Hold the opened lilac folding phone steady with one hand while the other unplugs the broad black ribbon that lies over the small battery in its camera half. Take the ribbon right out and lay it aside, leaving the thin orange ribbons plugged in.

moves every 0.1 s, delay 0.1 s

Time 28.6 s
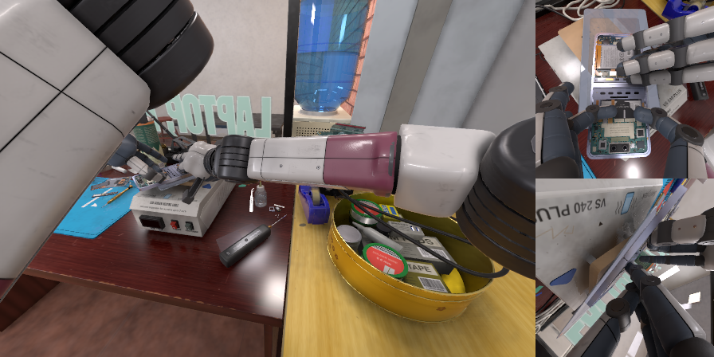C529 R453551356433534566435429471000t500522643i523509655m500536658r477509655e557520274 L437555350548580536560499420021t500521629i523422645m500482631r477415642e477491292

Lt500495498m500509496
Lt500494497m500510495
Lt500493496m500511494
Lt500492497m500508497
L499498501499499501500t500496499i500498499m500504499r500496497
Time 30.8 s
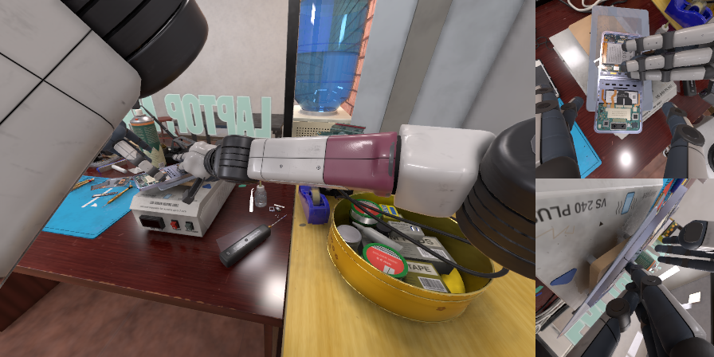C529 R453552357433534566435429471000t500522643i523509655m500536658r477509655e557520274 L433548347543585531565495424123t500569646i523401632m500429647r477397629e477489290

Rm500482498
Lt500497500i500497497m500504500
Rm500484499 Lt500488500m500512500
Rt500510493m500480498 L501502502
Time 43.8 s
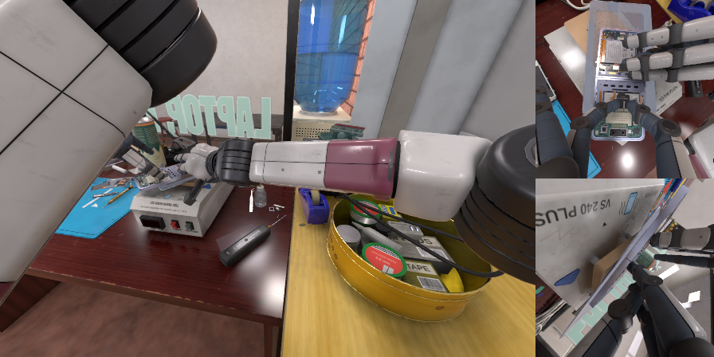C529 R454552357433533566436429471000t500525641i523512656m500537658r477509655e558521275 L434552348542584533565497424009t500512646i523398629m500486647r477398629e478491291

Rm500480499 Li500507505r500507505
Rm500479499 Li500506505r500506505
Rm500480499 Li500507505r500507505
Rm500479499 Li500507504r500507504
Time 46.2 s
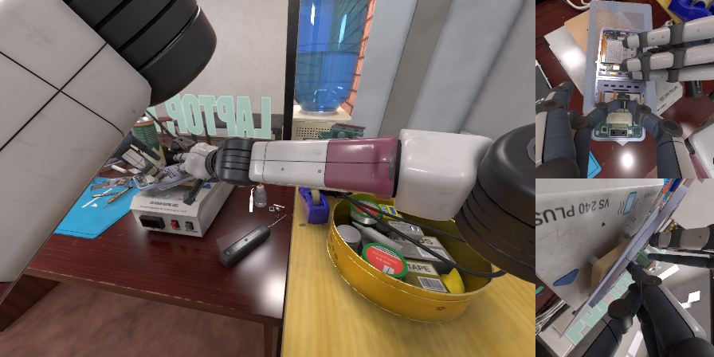C529 R454552357433533566436429471000t500525641i523511656m500537658r477509655e558521274 L434552348542585532565497424009t500513645i523422645m500486647r477421645e478491291

Ri499457478m500480499
Rm500479499
Rm500480499
Rm500479499
Ri499457479m500480499
Ri499457479m500479499 L499498502
Ri499457479m500480499
Ri499457479m500479499
Rm500480499
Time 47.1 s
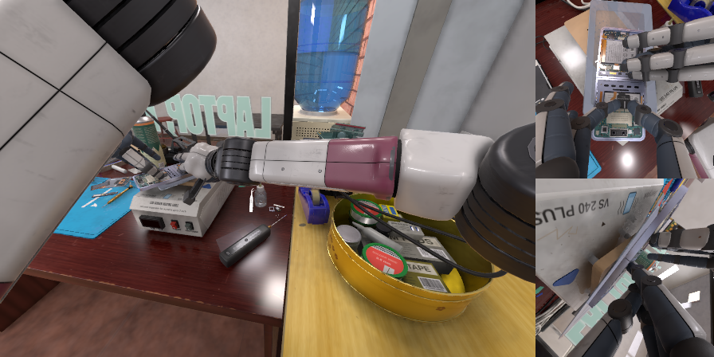C529 R454552357433533566436429471000t500525641i523511656m500537658r477509655e558521274 L434552348542585532565497424009t500513645i523422645m500486647r477421645e478491291

Rm500479499
Rm500480499 Lt500480489i500501500m500531483r500502500
Rm500479499 Lt500486494i500502501m500522490r500503501
Ri499457478m500480499 L500503502t500487494m500519491
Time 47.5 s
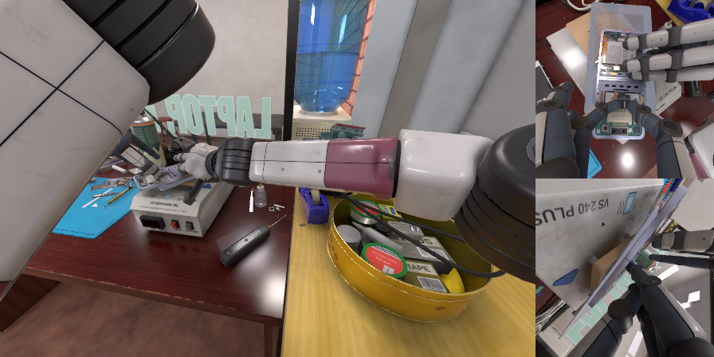C529 R454552357433533566436429471000t500525641i523511656m500537658r477509655e558521275 L434551348542585533565497424009t500513645i523422645m500486647r477423645e478490291

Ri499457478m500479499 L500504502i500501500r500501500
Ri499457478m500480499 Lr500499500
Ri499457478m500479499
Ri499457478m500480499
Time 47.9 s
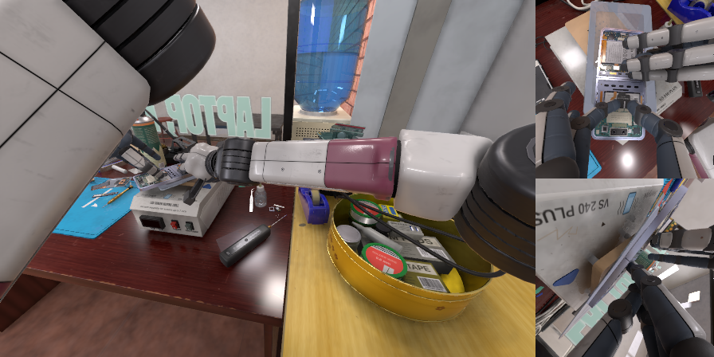C529 R454552357433533566436428471000t500525641i523510656m500537658r477509655e558521275 L434552348542585533565497424009t500513645i523424646m500486647r477423646e478490291

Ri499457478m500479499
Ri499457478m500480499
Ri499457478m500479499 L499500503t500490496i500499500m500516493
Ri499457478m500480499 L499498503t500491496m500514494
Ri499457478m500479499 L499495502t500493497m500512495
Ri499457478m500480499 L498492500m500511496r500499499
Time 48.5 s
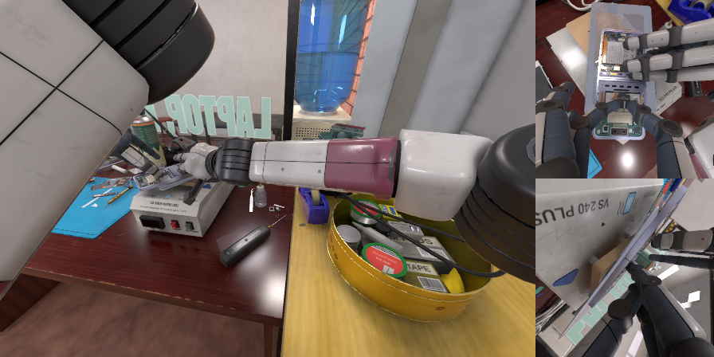C529 R454552357433533566436428471000t500525641i523510656m500537658r477509655e558521275 L434551348542585532564497424009t500513645i523423645m500486647r477423646e477490291

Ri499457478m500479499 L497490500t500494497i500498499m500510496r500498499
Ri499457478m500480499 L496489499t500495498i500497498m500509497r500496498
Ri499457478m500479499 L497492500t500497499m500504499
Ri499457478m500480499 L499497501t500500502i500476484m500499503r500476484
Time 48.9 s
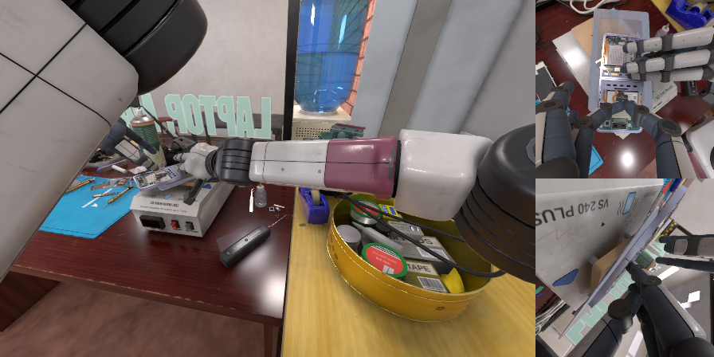C529 R454552357433533566436429471000t500525641i523510656m500537658r477509655e558521275 L433546347542585532565497424000t500509643i523421645m500493644r477421645e477488289

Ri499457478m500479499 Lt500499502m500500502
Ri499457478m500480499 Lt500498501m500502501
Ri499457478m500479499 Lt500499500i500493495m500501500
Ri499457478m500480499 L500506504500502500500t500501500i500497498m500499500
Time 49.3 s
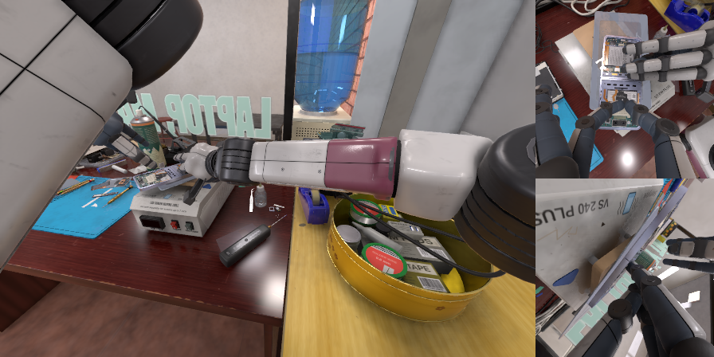C529 R454552357433533566436428471000t500525641i523510656m500537658r477509655e558521275 L433545347542585533565497424000t500509645i523400631m500493647r477400631e476487289

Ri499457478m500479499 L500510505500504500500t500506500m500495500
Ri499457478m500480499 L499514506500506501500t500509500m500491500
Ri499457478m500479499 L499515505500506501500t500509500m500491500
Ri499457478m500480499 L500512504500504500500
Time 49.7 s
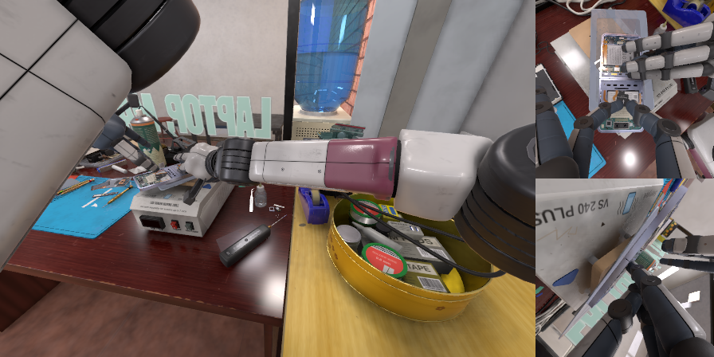C529 R454552357433533566436429471000t500525641i523510656m500537658r477509655e558521275 L433548348543585531561498421006t500512645i523397629m500489647r477398629e475488290

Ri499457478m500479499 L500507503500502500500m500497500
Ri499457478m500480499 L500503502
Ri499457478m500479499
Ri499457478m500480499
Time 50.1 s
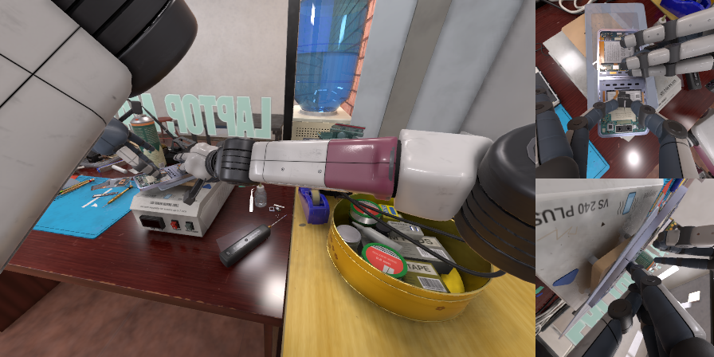C529 R454552357433533566436429471000t500525641i523510656m500537658r477509655e558521275 L433551348544585529557498418018t500518645i523397629m500483647r477398629e474489292

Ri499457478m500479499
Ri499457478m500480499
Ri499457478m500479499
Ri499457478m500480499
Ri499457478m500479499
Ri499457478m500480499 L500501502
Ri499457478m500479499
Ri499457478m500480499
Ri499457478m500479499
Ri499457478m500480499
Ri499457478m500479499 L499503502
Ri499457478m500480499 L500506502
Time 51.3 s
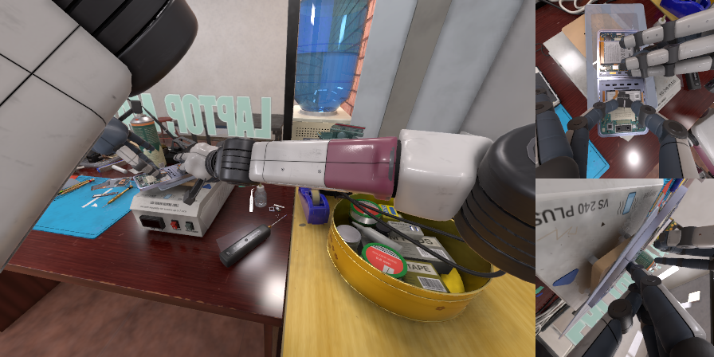C529 R454552357433533566436429471000t500525641i523510656m500537658r477509655e558521275 L433550348544585529557498418018t500519645i523397629m500483647r477398629e474489291

Ri499457478m500479499 L500509503
Ri499457478m500480499
Ri499457478m500479499 L500505502
Ri499457478m500480499 L500504502
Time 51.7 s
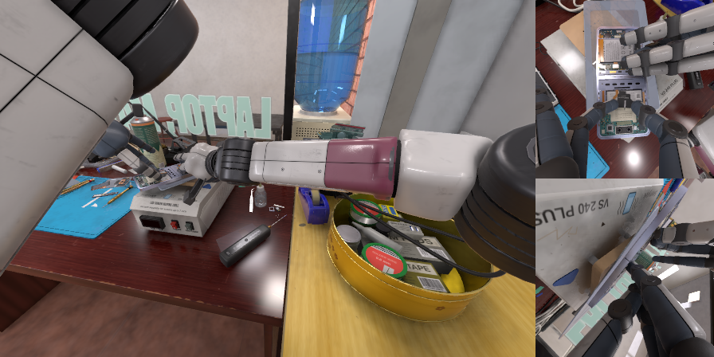C529 R454552357433533566436429471000t500525641i523510656m500537658r477509655e558521275 L433552349544585529557498418018t500519645i523397629m500483646r477398629e474489292

Ri499457478m500479499
Ri499457478m500480499
Ri499457478m500479499
Ri499457478m500480499
Ri499457478m500479499
Ri499457478m500480499 Lt500497500m500501501
Ri499457478m500479499 Lt500494500m500504501
Ri499457478m500480499 Lm500504500
Ri499457478m500479499 Lm500505500
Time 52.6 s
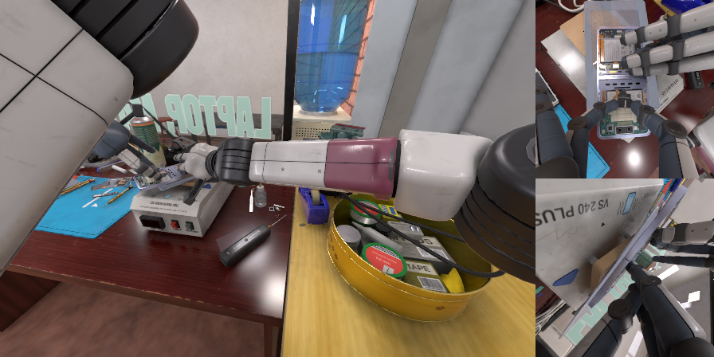C529 R454552357433533566436429471000t500525641i523510656m500537658r477509655e558521275 L433552349544585530557499418015t500517645i523397629m500484647r477398629e474489292

Ri499457478m500480499 Lt500497499i500501501m500506498r500501501
Ri499457478m500479499 Lt500494498i500504503m500511496r500505504
Ri499457478m500480499 L500503502t500494497i500508507m500511496r500506505
Ri499457478m500479499 Lm500511496r500506505
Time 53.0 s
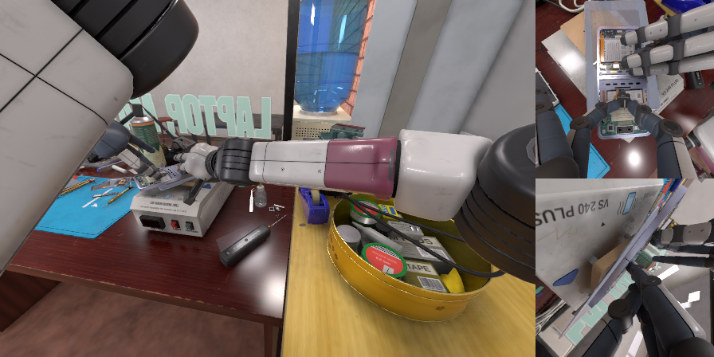C529 R454552357433533566436428471000t500525641i523510656m500537658r477509655e558521275 L433552349544585530557499418009t500513645i523398630m500486647r477399630e474489292

Ri499457478m500480499 Li500506505r500506505
Ri499457478m500479499 Li500507505r500506505
Ri499457478m500480499 Li500506504r500507505
Ri499457478m500479499 Li500505503r500507504
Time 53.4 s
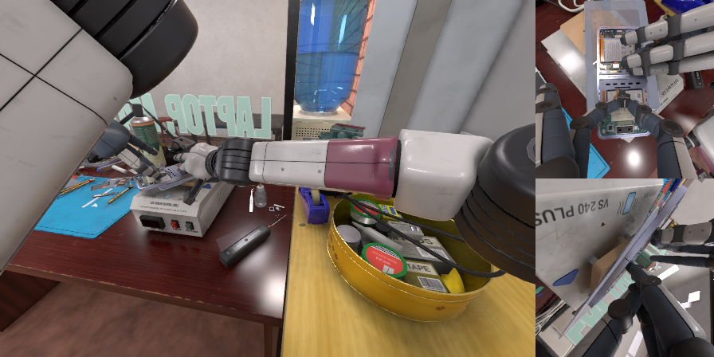C529 R454552357433533566436429471000t500525641i523510656m500537658r477509655e558521275 L433552349544585529557498418009t500513645i523406637m500486647r477406636e474489292

Ri499457478m500480499 L500502502i500505503r500507504
Ri499457478m500479499 L500501502i500506503r500507504
Ri499457478m500480499 L500499502t500495498i500506503m500510497r500507504
Ri499457478m500479499 L500496502t500496499i500504502m500506498
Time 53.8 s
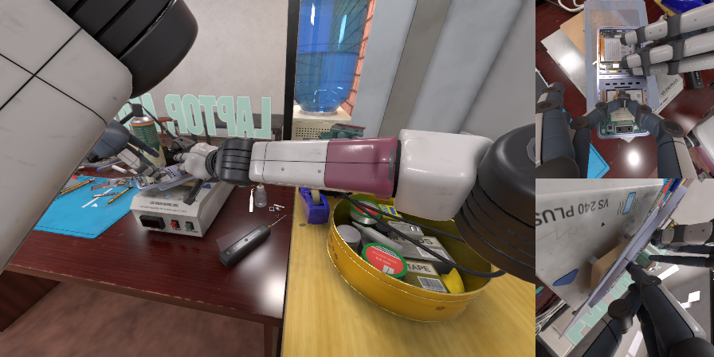C529 R454552357433533566436429471000t500525641i523510656m500537658r477509655e558521275 L433552349544585529557498418009t500513645i523413641m500486647r477414641e474489292

Ri499457478m500480499 L499494501t500497499i500500499r500499499
Ri499457478m500479499 L498492500i500496498r500495497
Ri499457478m500480499 L497492500i500495497r500493496
Ri499457478m500479499 L497493500e500501501
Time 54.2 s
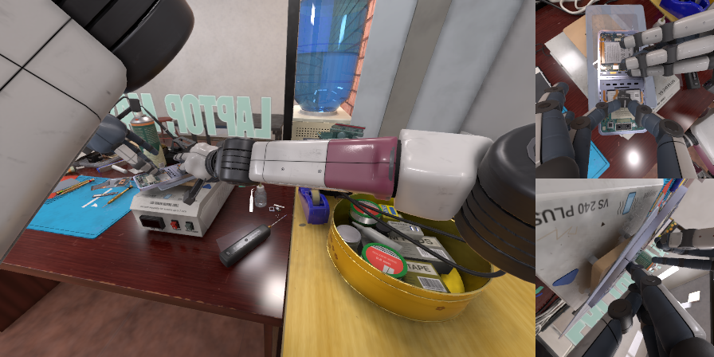C529 R454552357433533566436429471000t500525641i523510656m500537658r477509655e558521274 L432549348544585529557498418009t500514645i523416642m500487647r477416642e474488291

Ri499457478m500480499 L497496501i500497498r500496498e502504503
Ri499457478m500479499 L499499502e503505503
Ri499457478m500480499 Le500501501
Ri499457478m500479499
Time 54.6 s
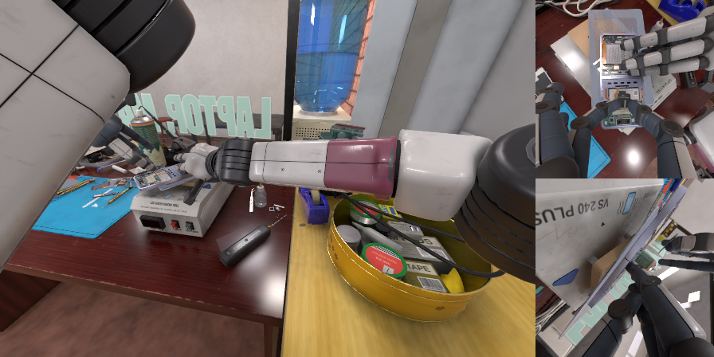C529 R454552357433533566436429471000t500525641i523510656m500537658r477509655e558521275 L431546347544585529558498418009t500514645i523411639m500487647r477410639e474488291

Ri499457478m500480499
Ri499457478m500479499 L499503502
R500511502i499457478m500480499 L497502502
R499507501i499457478m500479499e492488497 L494501502
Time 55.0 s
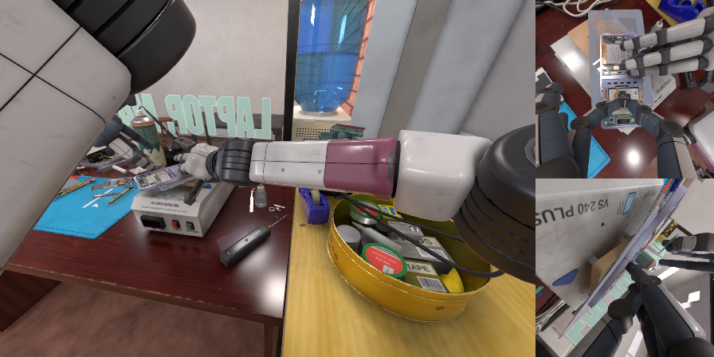C529 R454552357433533566436429471000t500525641i523510656m500537658r477509655e558521275 L431546348544585529557498418009t500514645i523411639m500487647r477410639e474488291

R500501500i499458478m500480499e492480494 L487499501500499501500
R503496498i499460479m500479499e496479493 L480498500500498501500
R507495495i499464480m500480499e503483494 L472498499500497501500
R510496493i499472484m500479499e509489496 L467499497499497502500
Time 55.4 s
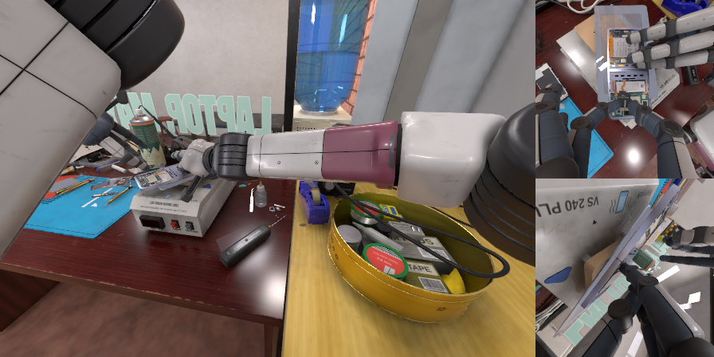C529 R453550356433534566435429471000t500525641i523497652m500537658r477509655e556515272 L426545347543585530559499419009t500514645i523411639m500487647r477410639e471487292

R512497490i499481488m500480499e516493497 L461503497499496502500e477503512
R515495487i499489493m500479499e521493496 L458506497499495502500e475511518
R517494484i499495497m500480499e524493495 L456511496499495502500e473513518
R517494483i499502502m500479499e524493494 L456516496499496503500e471511515
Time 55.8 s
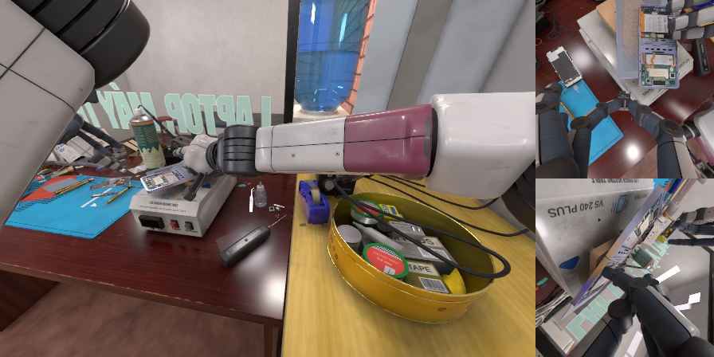C529 R458546352434535567434430472000t500525641i523477641m500537658r477509655e562511271 L410545345540586531563499422009t500514645i523411639m500487647r477410639e460488296

R517496484i500519511m500480499e523495494 L458523497500496503500e471510512
R516497484i500528513m500479499e522496494 L462529497500495502500e473512512
R515498485i500528511m500480499e520498495 L469534498499495502500e478515513
R514499486i500519507m500479499e519498495 L474537498499495503500e484516514
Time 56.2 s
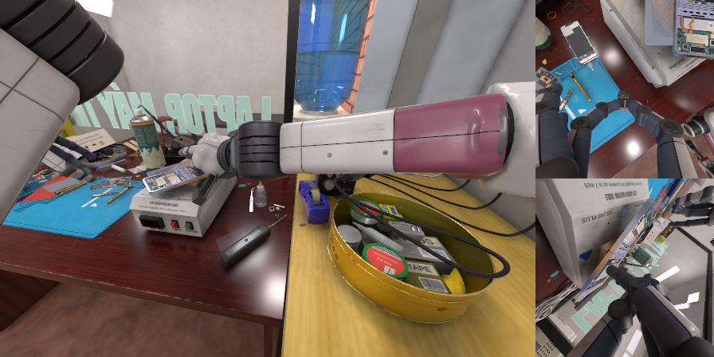C529 R465544345434535567434431471000t500525641i523489649m500537658r477509655e572509268 L393553344535587533568501426009t500514645i523411639m500487647r477410639e448493302

R513499488i500511503m500480499e517499495 L482539499499495503500e490518512
R512499489m500479499e515499495 L488539499499495502500e494518511
R511499490i500502500m500480499e513499495 L493535499499496502500e498515510
R509501490t500509492e512500496 L496532499500496502500e501514508
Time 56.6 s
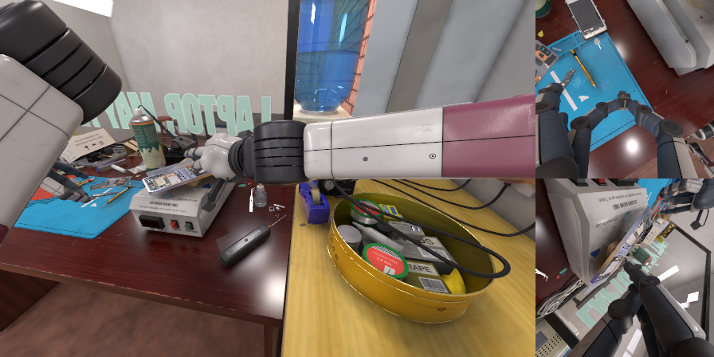C529 R470543339434535567434431471000t500525641i523508655m500537658r477509655e579509266 L384569343531589534573501431009t500514645i523411639m500487647r477410639e443500307

R508501493m500481500e509500497 L499527500500497502500
R506501495t500508492e507499497 L500522500499497502500
R504500496t500510490m500483500e504499498 L500515500
R503501497e504501499 L500510500500499501500
